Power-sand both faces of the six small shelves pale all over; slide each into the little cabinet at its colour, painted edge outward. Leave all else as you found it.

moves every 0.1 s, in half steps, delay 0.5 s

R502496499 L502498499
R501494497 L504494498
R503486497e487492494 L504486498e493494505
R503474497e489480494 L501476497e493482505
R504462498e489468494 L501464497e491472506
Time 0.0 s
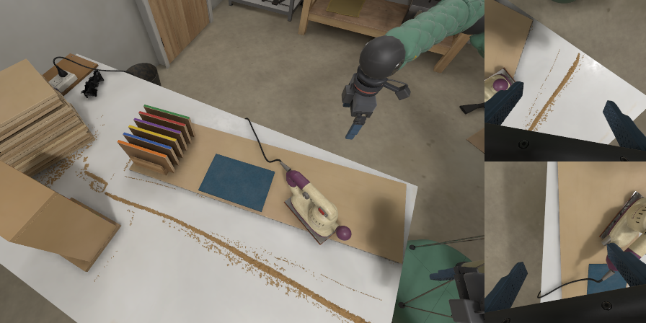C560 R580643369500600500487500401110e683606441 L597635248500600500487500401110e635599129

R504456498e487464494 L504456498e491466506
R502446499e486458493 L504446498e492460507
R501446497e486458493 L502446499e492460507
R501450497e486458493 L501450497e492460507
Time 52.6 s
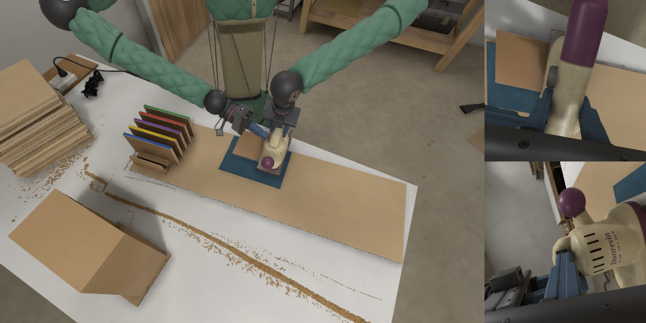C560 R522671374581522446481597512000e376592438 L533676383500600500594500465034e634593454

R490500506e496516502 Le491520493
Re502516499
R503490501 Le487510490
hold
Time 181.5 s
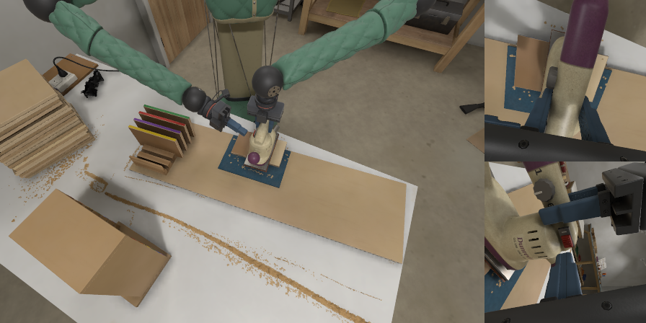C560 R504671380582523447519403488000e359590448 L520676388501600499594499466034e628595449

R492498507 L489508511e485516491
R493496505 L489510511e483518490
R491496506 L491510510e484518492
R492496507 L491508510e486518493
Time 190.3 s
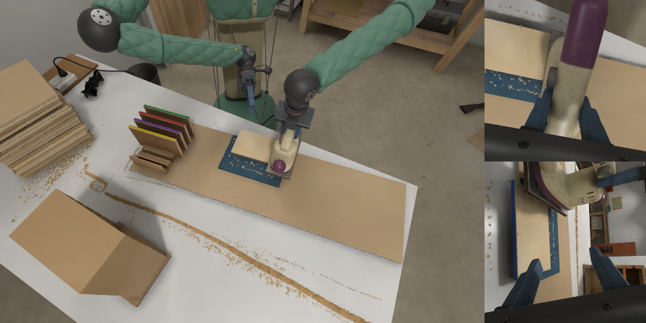C560 R513680414507535407503406465065e404604427 L544669374500600501594500466034e639592457

R535510512502516499500e597456506 L525486488e493508492
R525508509502512499500e566476508 L518486491e488510492
R511504506e532492504 L509488494e487510490
Re512500502 Le487508488
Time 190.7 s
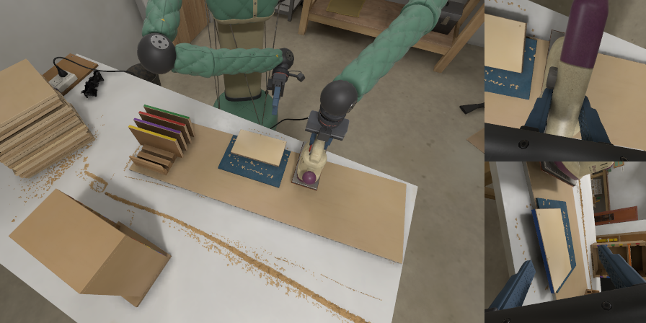C560 R536687418478537410491407465087e448611423 L567669364500600500594500465034e646592462

hold
R499496503
hold
hold
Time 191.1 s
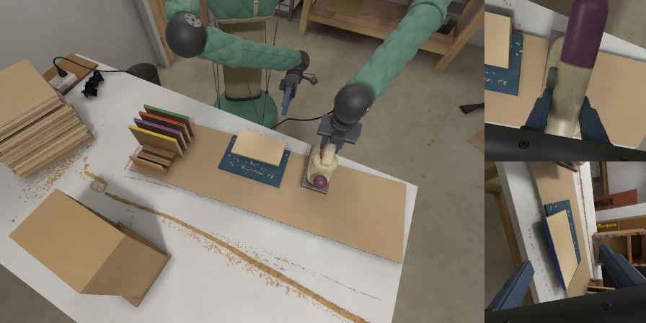C560 R543689420468537413488407465090e463603424 L573669361500600500594500465034e646592462

R496496502 L497486503
hold
hold
R497498503
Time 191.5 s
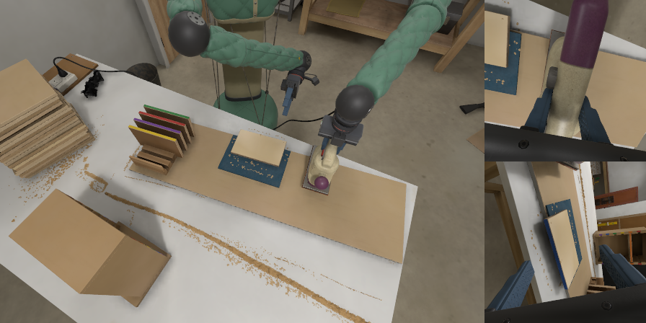C560 R543689420468537413487407465090e463603424 L573669361500600500594500466034e647592463

hold
hold
hold
hold
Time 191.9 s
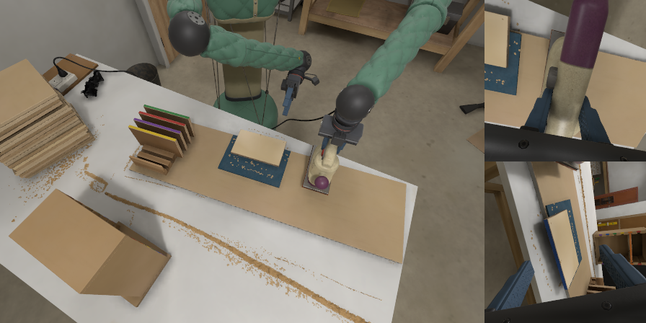C560 R543689420468537413488407465090e463603424 L573669361500600500594500466034e646592462

R488502496e504488500
R473510487498500501500e506468500
R451520475496500500500e490474497
R434528464494500500500e465496495 Le487506490
R426534456494500502500
R427532454494498502500
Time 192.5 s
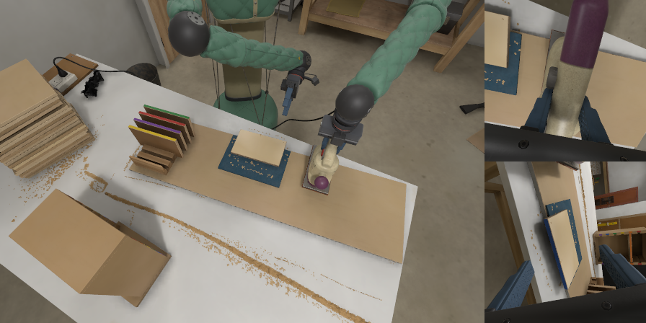C560 R542690420468537413488407465090e463602424 L573669361500600500594500466034e646592462

R445522455
R461510451497500499500e455516496
R474504452e460516497
R478502457e474510495
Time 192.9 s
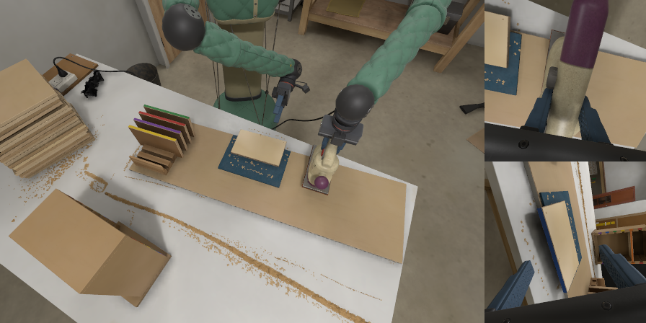C560 R530696412468533411489406469090e458598423 L573669361500600500594500466034e646592462

R485498463e485506500
R488496470
R493500488
hold
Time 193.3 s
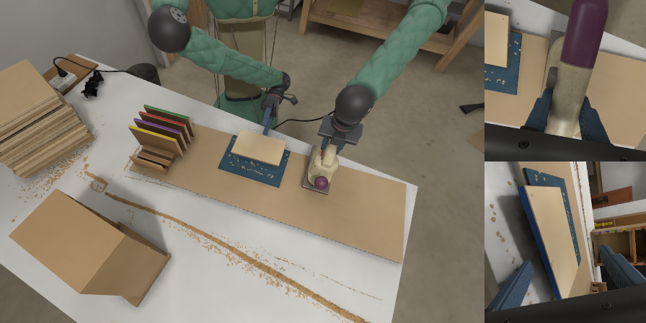C560 R521700401468532411489405470090e449599422 L573669361500600500594500466034e647592463

hold
R499496503500500500482
hold
R497494503
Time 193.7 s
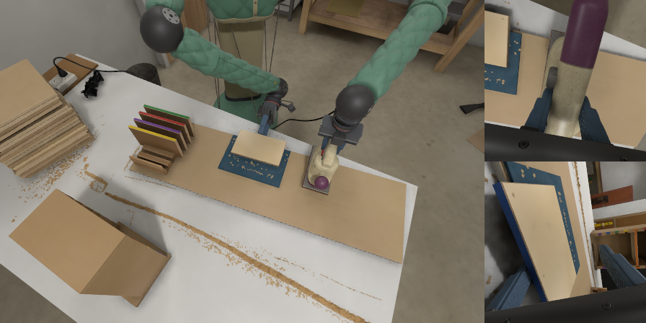C560 R519700395468532411489405470090e445598422 L573669361500600500594500466034e647592463

hold
R499494503498500501464
hold
R498494501500500500460
R498494501500500500464
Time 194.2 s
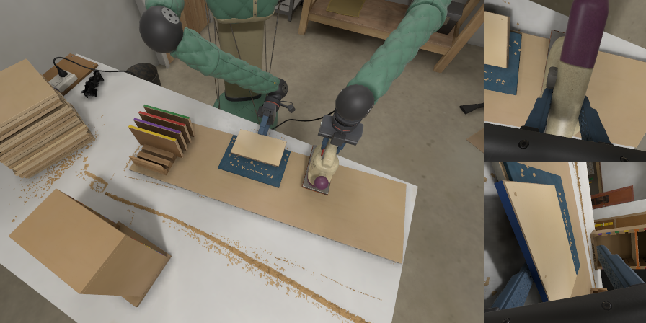C560 R519700395468532411489405470072e445598422 L573669361500600500594500466034e647592463

R497492503
hold
hold
R499496503
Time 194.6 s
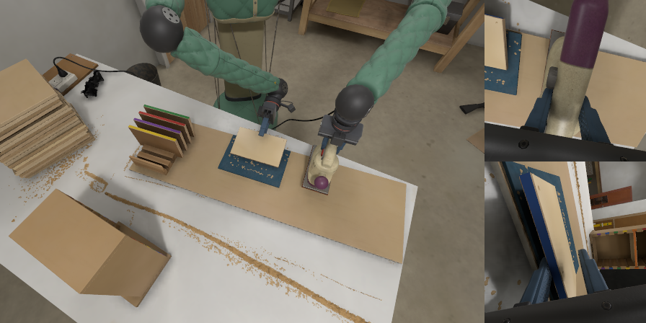C560 R519700395468531411489405471015e446598422 L573669361500600500594500466034e647592463

hold
R498492501
R496476502
R493458499
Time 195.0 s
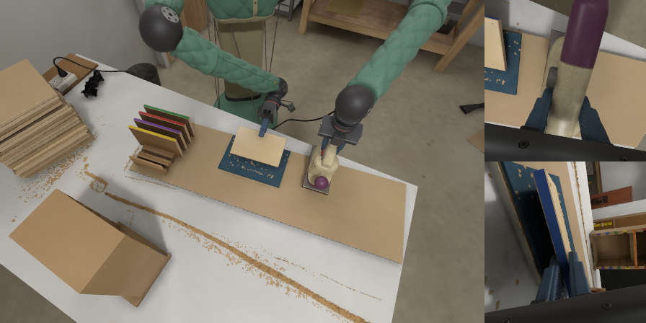C560 R519699395468531411489405470011e445597422 L573669361500600500594500466034e647592463

R475448480497502499500
R452448455498504501500
R425460431498506501500
R413474419496508502500
R406480411496508502500
R405478409496508502500e428494508
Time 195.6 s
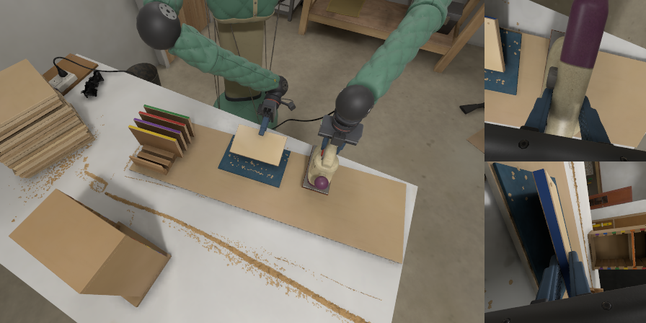C560 R518694394468531411489405470011e442592422 L573669361500600500594500466034e647592463

R403478410496508502500e409518511
R406478411496508502500e402540514
R406478411496508502500e415542515
R404478412496508502500e434528514
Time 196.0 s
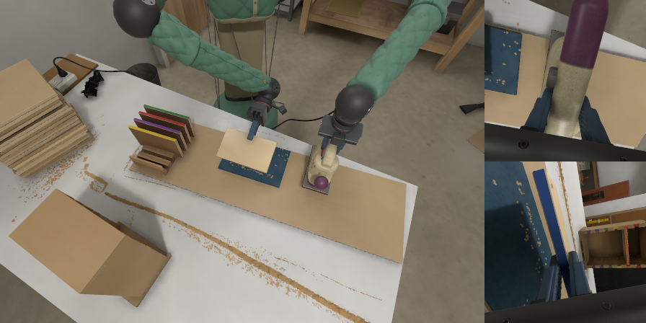C560 R503687379464530412488405472011e428584423 L573669361500600500594500466034e647592463

R410480416496508502500e457512511
R416478420496506502500e465518510
R431484435498506501500e461538511 L500490504
R446484451497504499500e474534506
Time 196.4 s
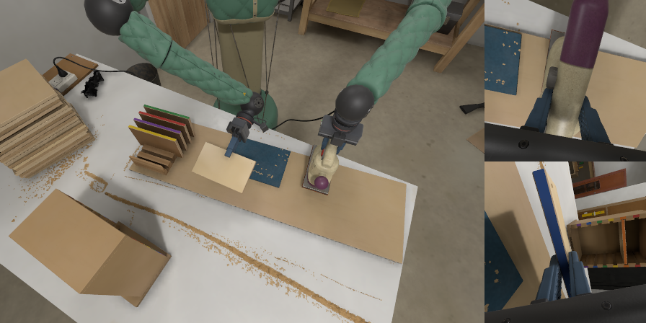C560 R483684359458529414488404474011e407588426 L573669361500600500594500466034e647592463

R467490472e497526499
R485494491498500501500
R498498501
hold
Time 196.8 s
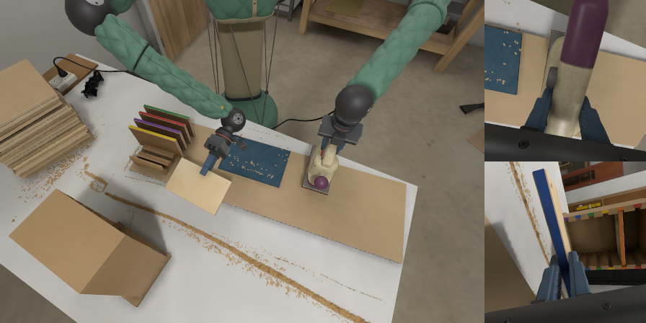C560 R464681341453527416487404476011e395590430 L573669361500600501594500465034e647593463

hold
hold
R485496500
R465496495
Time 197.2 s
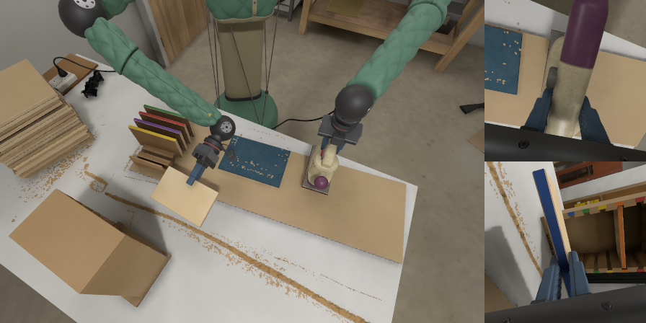C560 R458680335452527416487404477011e392591430 L573669361500600501594500465034e647592463

R438498486497498499500
R418498479497496499500
R405500478497494499500
R406498476
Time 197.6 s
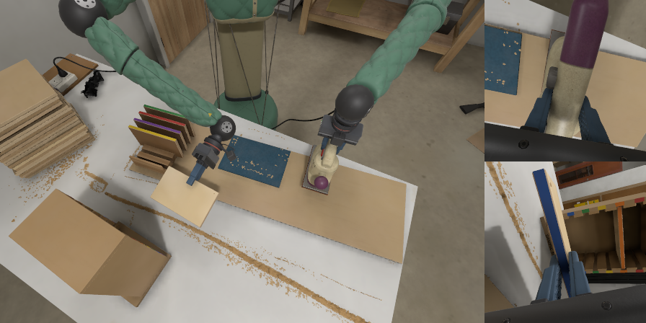C560 R458679335452527416487404477011e392591431 L573669361500600500594500466034e647592463

R420500472498496501500
R438500469e473540513
R459502469e487548505
R472504473e507538495
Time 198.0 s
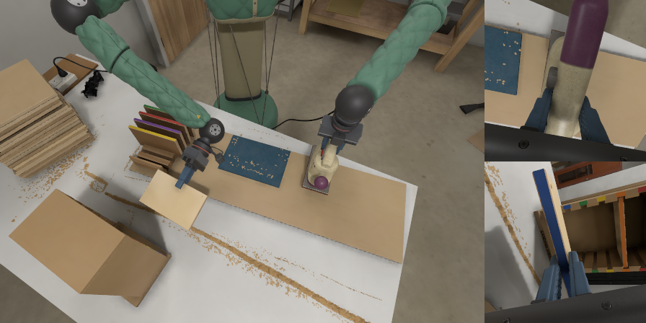C560 R445680331454526415487403477011e381590435 L573669361500600500594500465034e647592463

R489498483e517520489
R496500495e520516490
hold
hold
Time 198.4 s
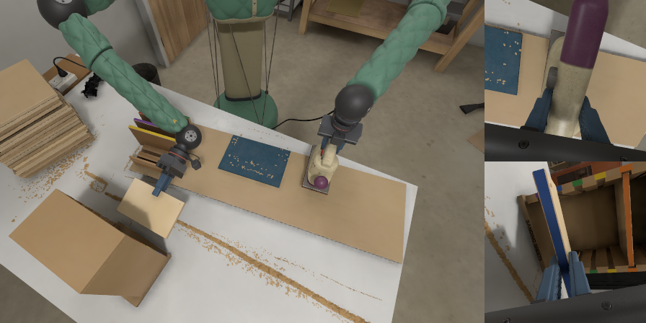C560 R429681324456526414487403477011e372594440 L573669361500600500594500466034e647592463

hold
hold
hold
R499494498497500499500
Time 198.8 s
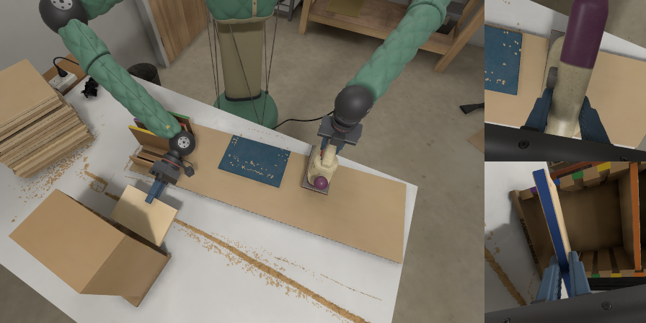C560 R427682320456526414487403478011e372595440 L572669361500600500594500466034e647592463

R498494494
R496494495
R494494496500498500500
R492494497
R490494496498500501500
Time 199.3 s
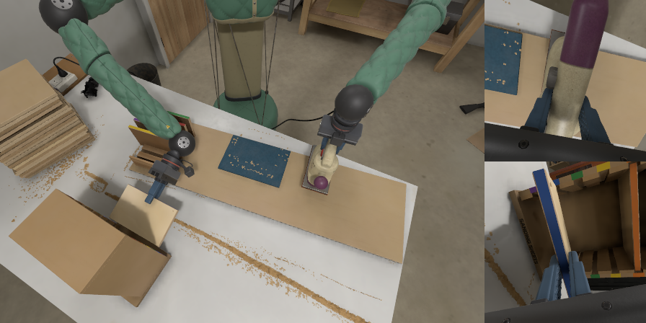C560 R427682320456526414487403478011e373595440 L572669361500600500594500466034e647592463

R493496494498502501500
R500498494501506502500
R504496494
R503494497498504501500
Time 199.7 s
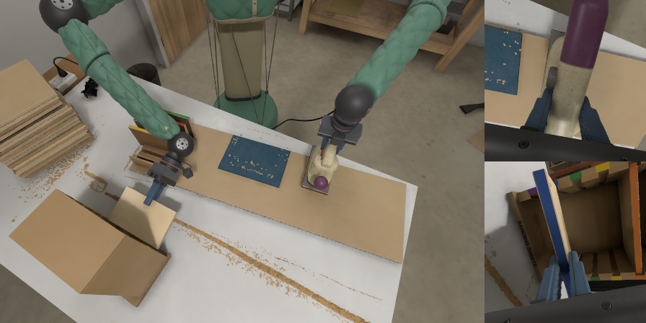C560 R426682319457526414486404478011e372595440 L573669361500600500594500466034e647592463

R500494500
hold
hold
hold
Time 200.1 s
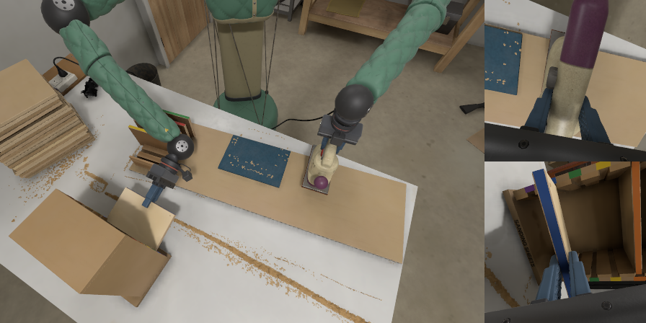C560 R425682317454526415487403478011e375595438 L572669361500600500594500466034e647592463

R501494502
R501492502
hold
R501492502497500499500
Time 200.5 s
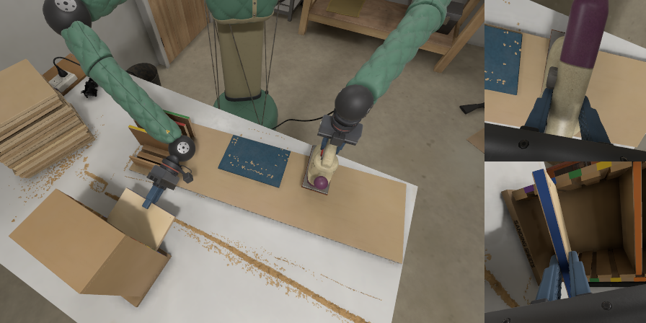C560 R425682317453526415487403478011e375596438 L572669361500600500594500466034e647592463

hold
hold
R501504502503500497511
R500514500507502495500
R498524496509502494500
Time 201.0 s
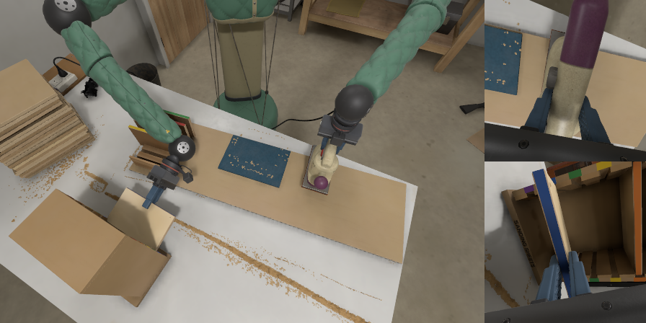C560 R426682316453526416487403477011e375595438 L572669361500600500594500466034e647592463

R493524488509502494500
R489514483507500495500
R486508482505500496500
R482504477
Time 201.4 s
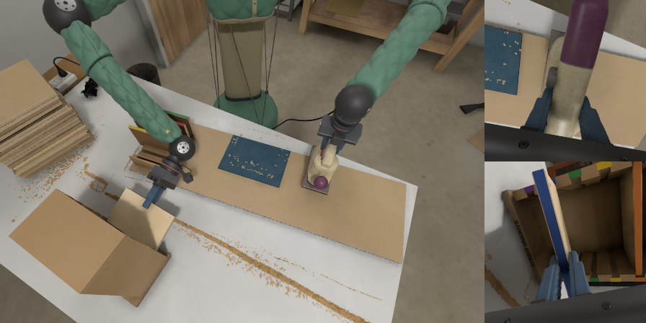C560 R426682316453528416486404476012e376596438 L572669361500600500594500465034e647592463

R479500470502500499500
R473498461
R470498454
R465500450
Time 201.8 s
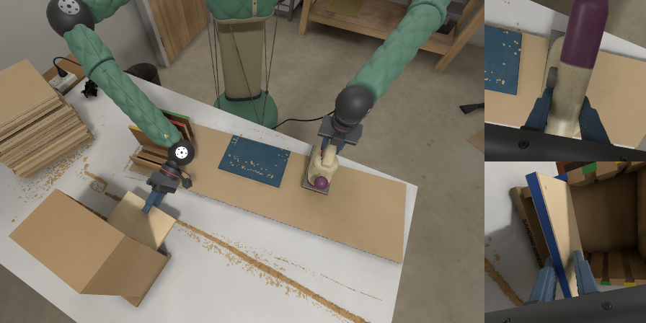C560 R424687313453534419482406471022e377598437 L573669360500600500594500466034e647592463

R465500450501500497495
R466498453
R468498459
R472498468
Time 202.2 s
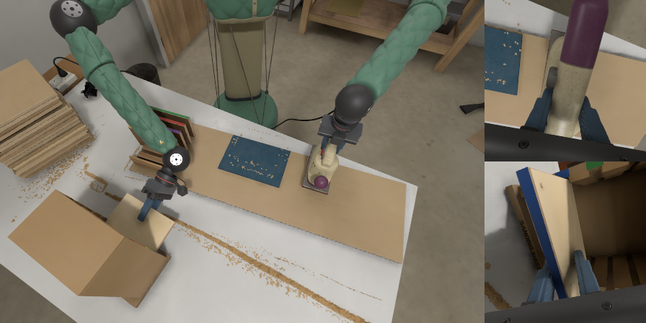C560 R421688307453535419482406470025e379600436 L573669361500600500594500466034e647592463

R474498474
R479498480e538522482
R482498483e535520486
R487498490e532520487
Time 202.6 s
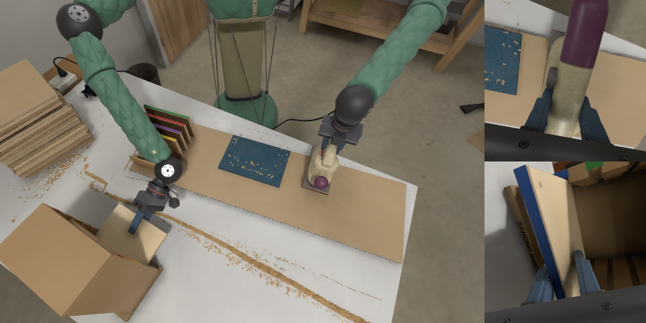C560 R416688297453534418483406471025e382603435 L573669361500600500594500466034e647592463

R489498494504502498510
hold
R490500497505500496503
hold
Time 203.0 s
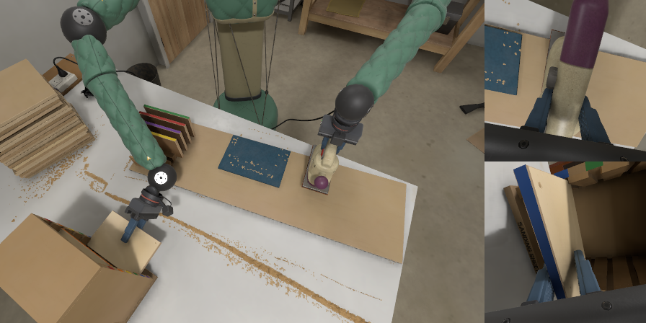C560 R412688292454534418483406471025e385603434 L573669361500600500594500466034e647592463

hold
R500492504500500500497
hold
R500492504502500499490
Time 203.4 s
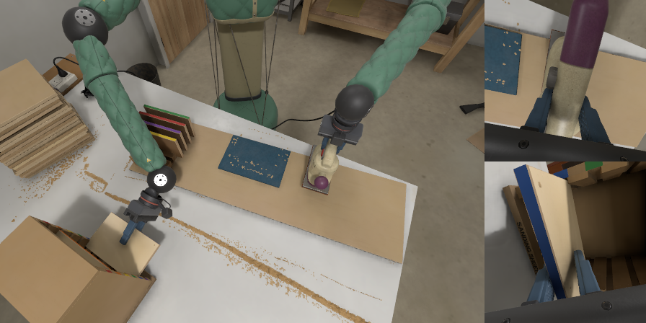C560 R411688291453534419483406471035e385604433 L573669361500600500594500466034e647592463

hold
R500498506
R500498506505500496503
hold
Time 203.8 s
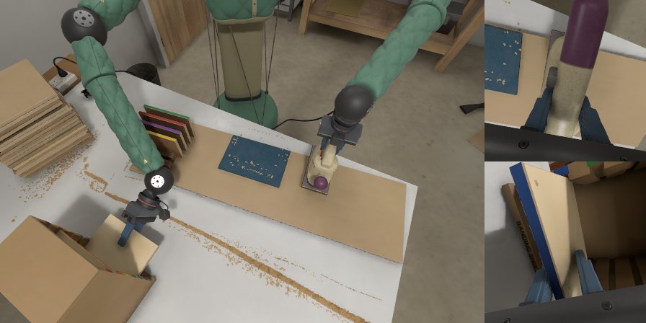C560 R411689290453535419482406470028e385603434 L572669361500600500594500465034e647592463

hold
R500496504506500498500
R500494506
R507488517
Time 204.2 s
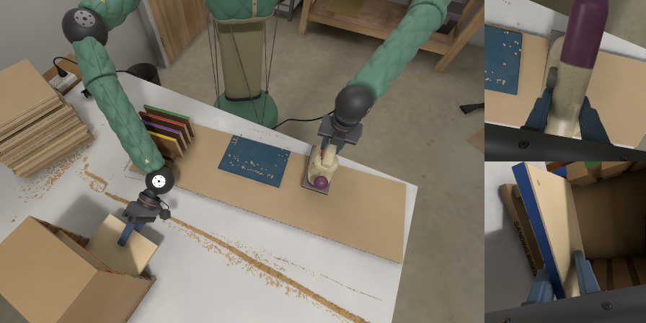C560 R411689290453532418483405472025e385604433 L573669361500600500594500466034e647592463

R514482529
R525472546500502496500
R533462564501506487500
R536448583501516465500
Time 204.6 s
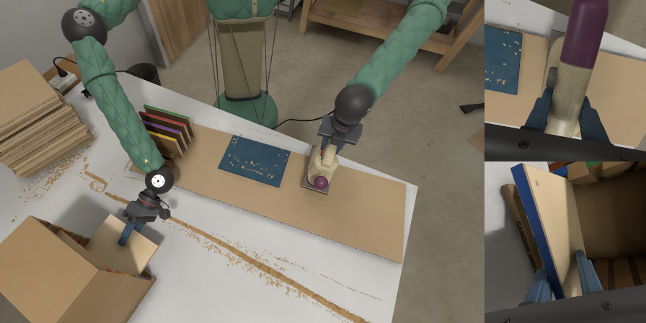C560 R411689291453535419482406470029e385603434 L572669361500600500594500466034e647592463

R533438597500528442511
R512450605496542426500e442498532
R492462607491556419522e438512538
R482468609490562416500e431522547
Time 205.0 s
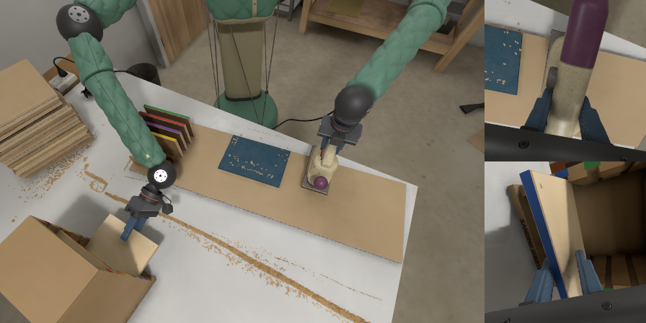C560 R415686297453536419480407470029e379599436 L572669360500600500594500465034e647592463

R480470610490564416510e426526556
R482466609488564416500e426528562
R482466611489564418508e429528565
R482466609491568424500e439522562
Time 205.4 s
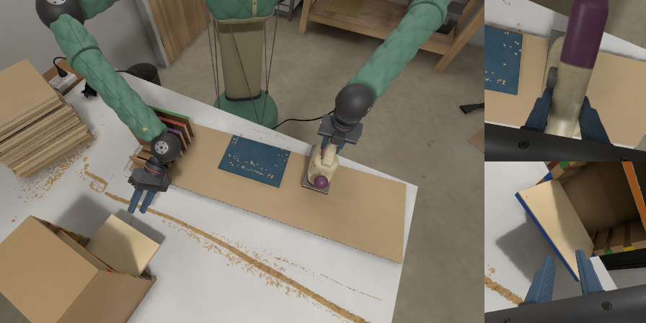C560 R420675317456555429437425481049e363594446 L573668361500600500594500466034e647592463

R481466607496574431500e446516559
R480468601504580440500
R478466600513588447500
R479472597522590454500
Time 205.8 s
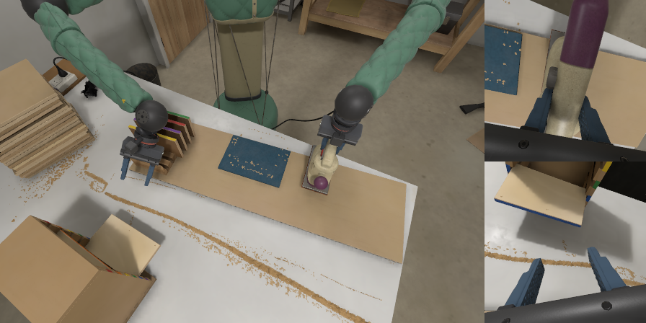C560 R416668340466574442406476524068e344598462 L572669360500600500594500466034e647592463

R477468598526594457500e486502519
R481466596527592459500e482498525
R484466593527590461500e481500527
R486470577523574467500e483500526
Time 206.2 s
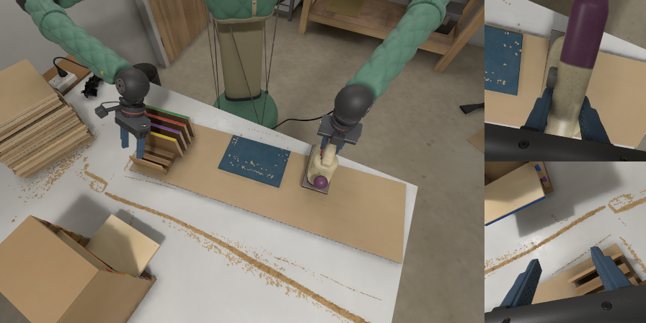C560 R412661361477587456432518571068e333600475 L572669361500600500594500466034e647592463

R491476558517558474500
R496484538513536484500
R499492520508518493500
hold
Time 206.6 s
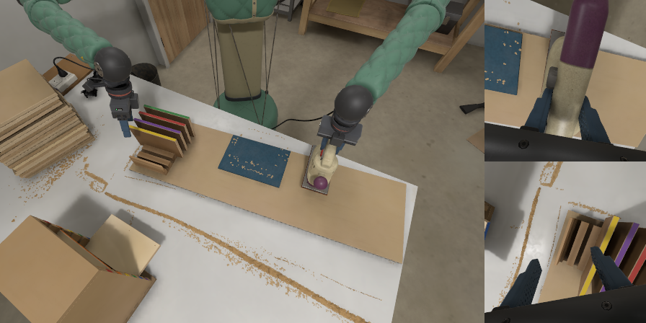C560 R407655381486598485496514599068e326599483 L572669361500600500594500465034e647593463

hold
hold
hold
hold
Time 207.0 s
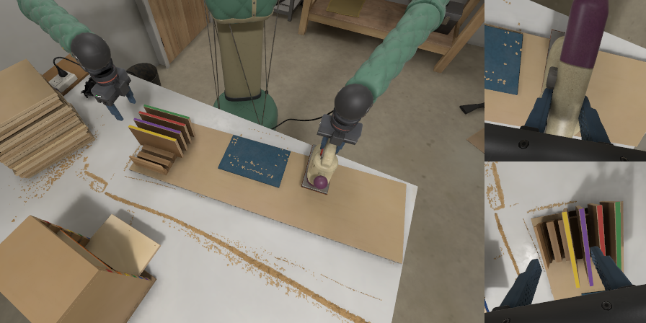C560 R405651392500600499533501594068e323599489 L572669361500600500594500466034e647593463

R502496504
R503498503
R504498505
hold
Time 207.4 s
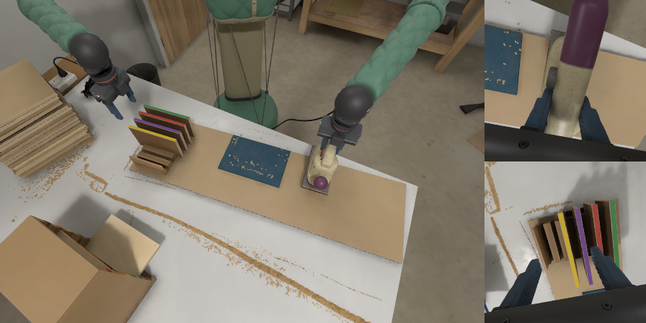C560 R405651392500600500534500594068e323599489 L572669361500600500594500466034e647593463

R502496504
hold
hold
R507498491496488506500
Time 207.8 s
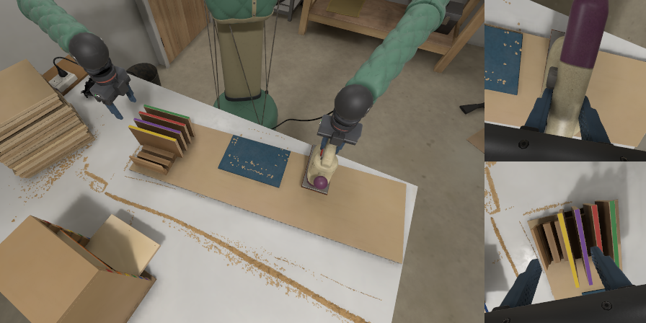C560 R406652392500600500534500594068e323599489 L572669361500600500594500466034e647593463

R513500473490472513500
R526502446484448524500
R533504426479426532500
R540504413476414538500e556494421
R544504407473410541500
R547502408474410543500
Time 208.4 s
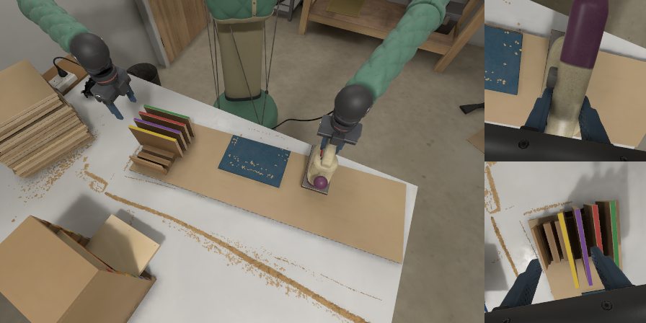C560 R406652391499600499531501595068e323599488 L572669361500600500594500466034e647593463

R547504408478408546504
R544506411484416552500e556494436
R541512414491424562509
R538516418498434574500
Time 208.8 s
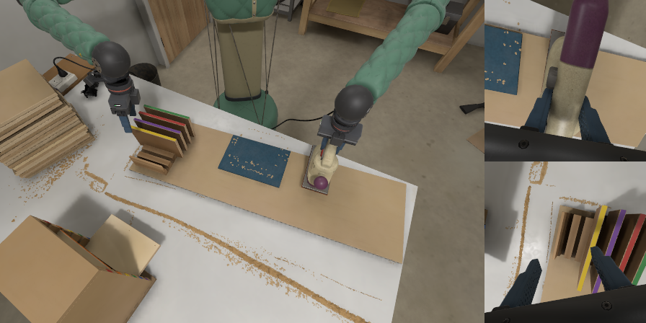C560 R413654373481596477473517595068e333598474 L572669360500600500594500466034e647593463

R538522418502440585504
R538520422506448588500e612478409
R538520422507448592505
R538516422505448593500
